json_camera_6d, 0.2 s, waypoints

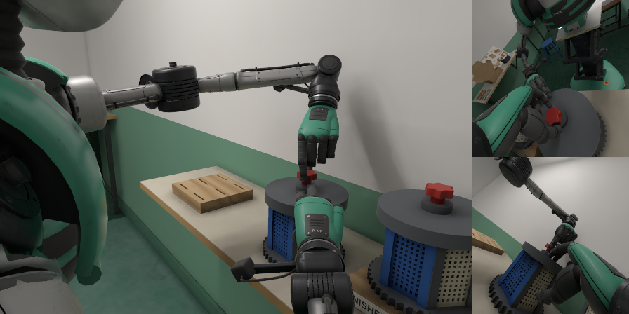R 128 124 627, 16 30 94, 8 -95 29, 70, tips 15 4 125, 24 89 125, 7 89 125, -10 40 66, -21 39 59. L 147 31 705, -1 96 28, 35 -26 90, 25, tips 15 -19 124, 15 -75 125, 6 -45 63, -10 -43 56, -22 -42 51. Base. Camera 413, -1 -96 -28
{"right": {"position": [0.128, 0.124, 0.627], "rotation": [-0.984, -0.034, 0.175, 0.084, -0.953, 0.289], "gripper": 0.070, "thumb": [0.015, 0.004, 0.125], "index": [0.024, 0.089, 0.125], "middle": [0.007, 0.089, 0.125], "ring": [-0.010, 0.040, 0.066], "little": [-0.021, 0.039, 0.059]}, "left": {"position": [0.147, 0.031, 0.705], "rotation": [-0.938, -0.106, 0.331, 0.347, -0.263, 0.900], "gripper": 0.025, "thumb": [0.015, -0.019, 0.124], "index": [0.015, -0.075, 0.125], "middle": [0.006, -0.045, 0.063], "ring": [-0.010, -0.043, 0.056], "little": [-0.022, -0.042, 0.051]}, "base": [0.000, 0.000, 0.000]}

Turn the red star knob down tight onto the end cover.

{"right": {"position": [0.129, 0.134, 0.630], "rotation": [-0.983, -0.037, 0.177, 0.093, -0.944, 0.316], "gripper": 0.055, "thumb": [0.015, 0.004, 0.125], "index": [0.023, 0.075, 0.125], "middle": [0.006, 0.081, 0.125], "ring": [-0.010, 0.040, 0.066], "little": [-0.021, 0.039, 0.059]}, "left": {"position": [0.148, 0.031, 0.705], "rotation": [-0.938, -0.107, 0.330, 0.347, -0.261, 0.901], "gripper": 0.029, "thumb": [0.015, -0.017, 0.124], "index": [0.015, -0.077, 0.125], "middle": [0.006, -0.045, 0.070], "ring": [-0.010, -0.041, 0.061], "little": [-0.021, -0.040, 0.055]}, "base": [0.000, 0.000, 0.000]}
